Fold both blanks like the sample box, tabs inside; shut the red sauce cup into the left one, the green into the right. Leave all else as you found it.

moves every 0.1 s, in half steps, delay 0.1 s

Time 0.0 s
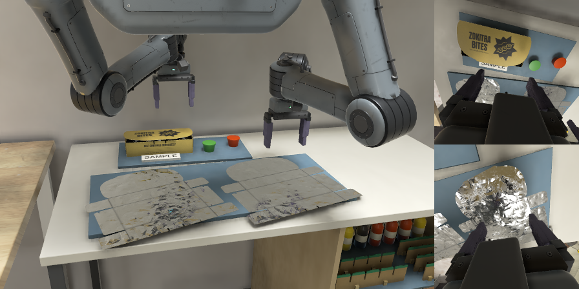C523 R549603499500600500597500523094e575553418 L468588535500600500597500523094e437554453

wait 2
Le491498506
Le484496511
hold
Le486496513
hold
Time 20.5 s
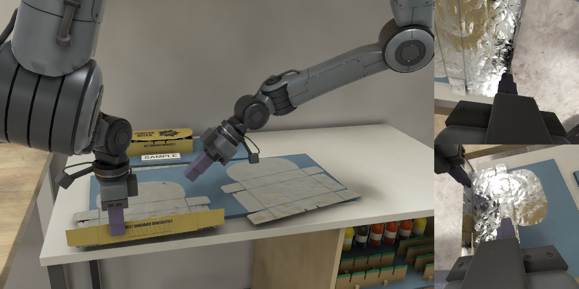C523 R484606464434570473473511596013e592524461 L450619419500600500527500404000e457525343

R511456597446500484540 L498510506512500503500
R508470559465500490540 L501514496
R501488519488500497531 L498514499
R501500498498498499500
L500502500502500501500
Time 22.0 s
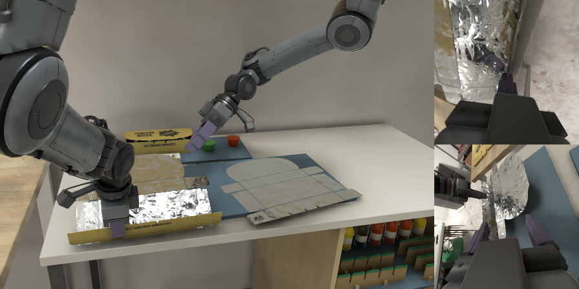C523 R485598479442562447477550583080e575518477 L449624422491594532526533409000e452520331

R499498502
hold
R498504499500500500508
R488528492
R475552484
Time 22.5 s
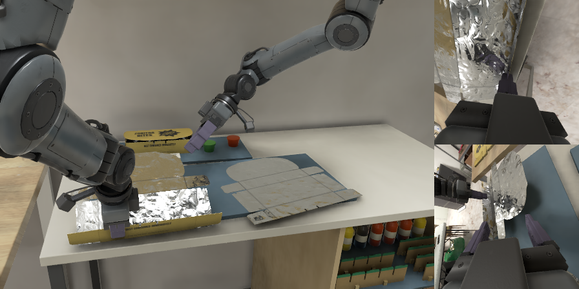C523 R484599479442562447477550583080e572518477 L449624422491594533526534410000e452520331

R464556475
R463548468502500501460
R471532471504500501460
R485514479504500501460 L500500500498500499500
R497496480508500502460 L500500500483500495500
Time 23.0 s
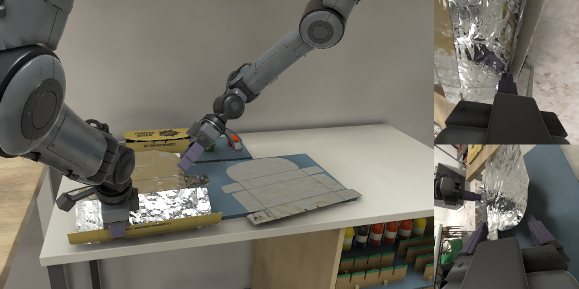C523 R475611471441562448476548584072e559518475 L449624422491594532525533409000e452520331

R504482480512502501460 L501498498465500490500
R511476478514502502460 L503496497460500488500
R510478480512500503460 L501494496465500490500
R506488485508500502460 L501494498479500494500
R501496496502500501490
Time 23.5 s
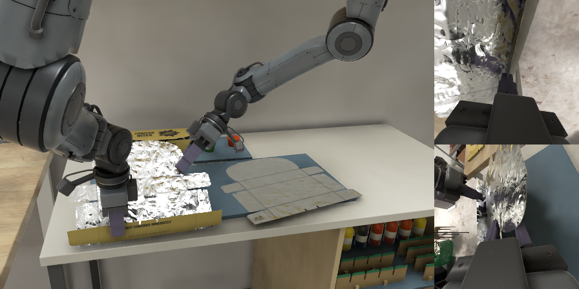C523 R477607466440566454475539589020e575523467 L449623422499600505527505404000e455524344

R499500498499500502494
hold
R500500500500500500495
R501500498502500501500 L501500498
R506510481517500505500 L502490492494500498500
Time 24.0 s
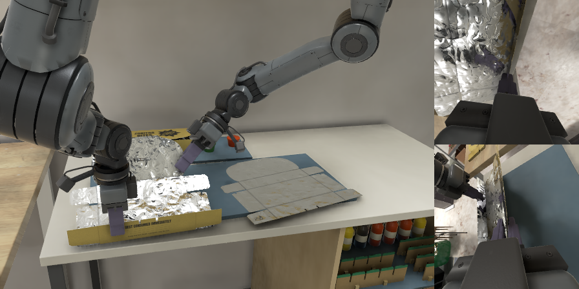C523 R477606466440566455475539589006e575523467 L449623421499600503527503404000e455524344

R512518460535500510500 L506484481490500497500
R522512433552500515500 L509490476492500498500
R523498423561500518500 L507496477
R520498427558500517500 L506498479
R515506442546500514500 L504500487
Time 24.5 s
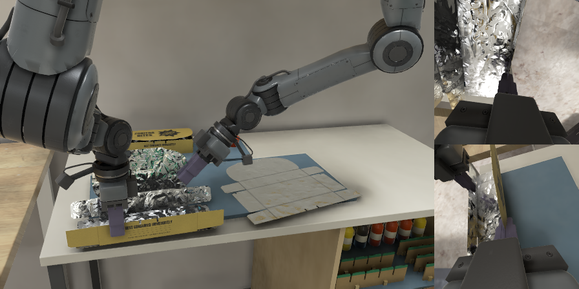C523 R481608452432571483472497596004e597526448 L451620416501600498527498404000e457524341

R508518467527502508500 L501500496
R503528488 L500500500
R502524501502500499500
hold
hold
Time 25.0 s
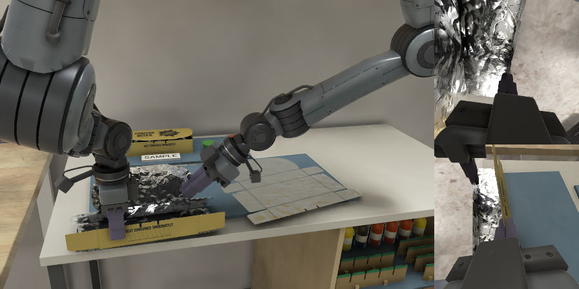C523 R483611444427569494473480594004e600526442 L451620415500600498528498404000e457524340

hold
R498520514
R498524514
R500522515
hold
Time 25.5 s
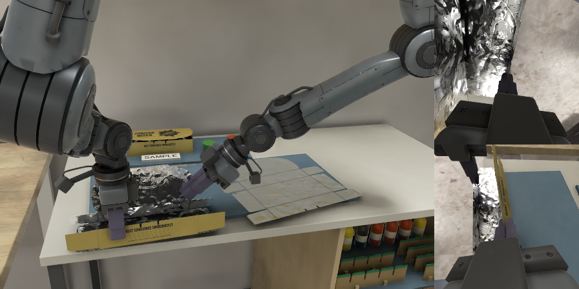C523 R483612444427568494473480594005e599526442 L451620415500600498528498404000e457524340

hold
hold
hold
hold
R500518513
hold
hold
hold
R500518513
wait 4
R502518513
hold
hold
R503520511
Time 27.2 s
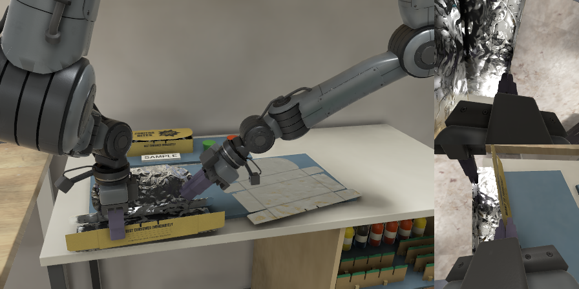C523 R483612444427568494473480594004e599526442 L451620415500600498528498404000e457524340

hold
hold
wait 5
R502506513503502497540
R501494519497502495540 L500500500496502499500
R494492534468502488540 L499500502483502495500
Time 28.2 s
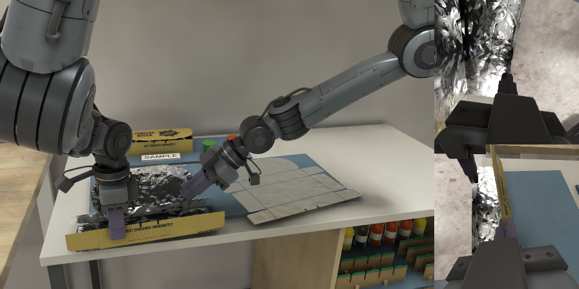C523 R483612445428569494473479594004e599526443 L451620415500600498528498404000e457524341

R492496541442502483540 L496502505469502491500
R492494535456500487540 L495500515465500490500
R499498510483500495540 L499500510469500491500
R504502495496500499540 L504500499481502494500
R501502498498500499540 L502500499
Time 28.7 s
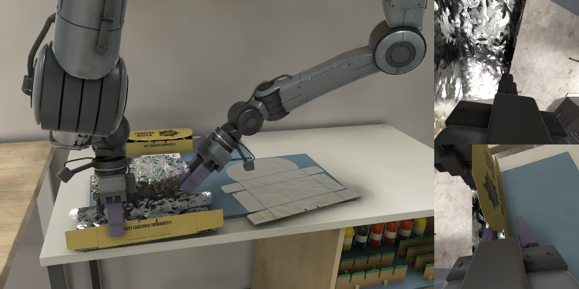C523 R482611451434570474473510596044e592526452 L450621416508596473526472408000e462527361

R497500503500500500540
R500500500500500500534
hold
hold
hold
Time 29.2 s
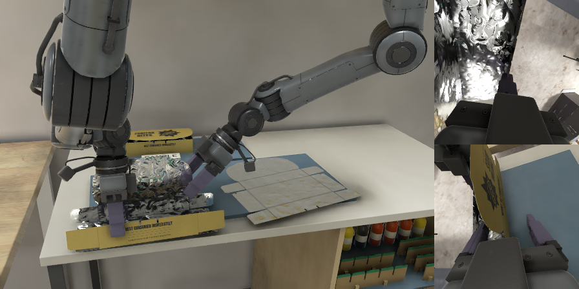C523 R482611451434570474473510596094e592526452 L451620416508596472526471408000e462527362

hold
hold
R536520504518482476500 L499500502496500499500
R574540511535464452500 L499500502494500498500
R589546518539458445500
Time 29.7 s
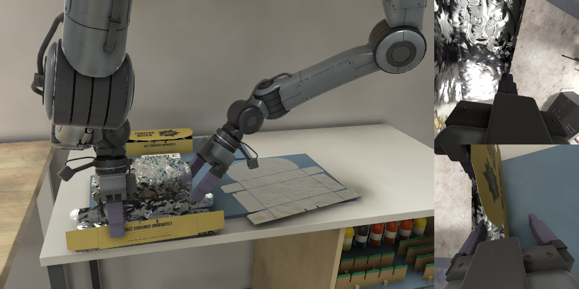C523 R489615453451584476462504592094e592525456 L450620417509595470525469408000e462527364

R587544509536460448500
R567536486528468462500
R544524463518478476500
R527514443508492488500
R512504433501506496500
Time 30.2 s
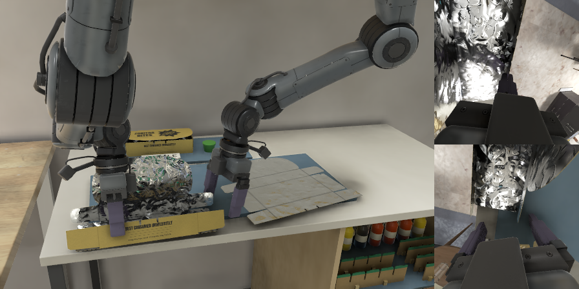C523 R505623447483598488441500581094e590525458 L450620417508595470525469409000e462527364

R490502426500540500500
R473500429500568500460 L500500500502500501500
R476500462500550500460 L497500495515498505500
R486500504500518500460 L498500493529498508500e491498412
R492502527 L502500494533500510500
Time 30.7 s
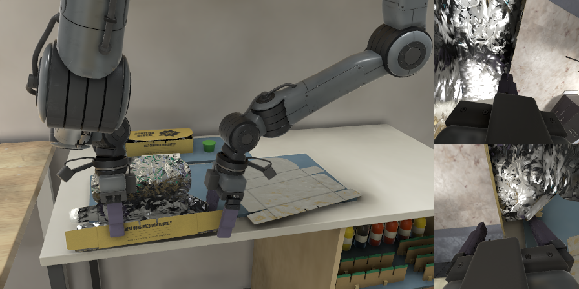C523 R501623435480598495473500596086e591527448 L450620416505598480527480406000e461527354

R493502523500500500460 L506500495529500507500
R493502517500500500468 L503500497522500504500
R491500510 L501500496515500505500
R488502505
R482502499
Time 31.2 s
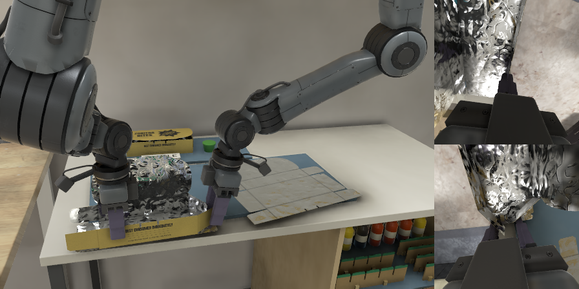C523 R499624439480598495473500596040e588527449 L451620415501600498528498404000e457524340

R474500496499500504500
R472498496498506508500
R486496498489534509500
R500492500479564508500
R513492500471586506500
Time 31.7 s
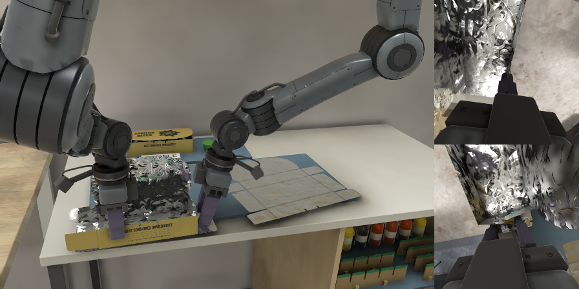C523 R494623438473596492498508600040e589528443 L451620415501600498528498404000e457524340

R513492500465598504500
R513494498462602501500
R510496495463602499500e504490407
R511500493462602493500e489488409
R512506493465594492500
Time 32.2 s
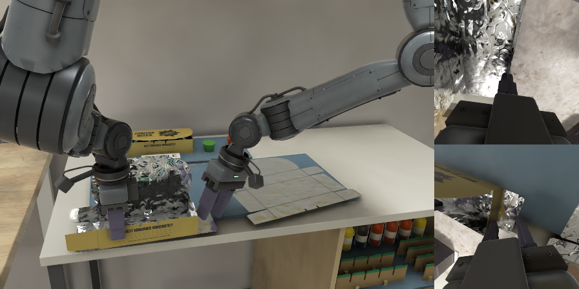C523 R498622437464593490583537542040e591526418 L451620415501600498528498404000e457524340

R508514494479558494500
R503518497492518498500
R495514503497502510500
R491508502496500520500
R488502499493498523500
